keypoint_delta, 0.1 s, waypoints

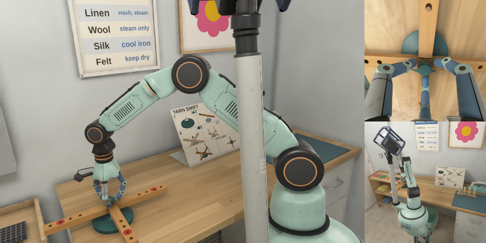R -274 528 783, 0 100 0, -8 0 100, 41, tips 0 -28 147, 25 14 147, -24 14 146. Base. Camera 618, -1 31 95, 100 4 0

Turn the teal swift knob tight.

R500500499533500508469500494t500499500i500500500m500500500 B500500501
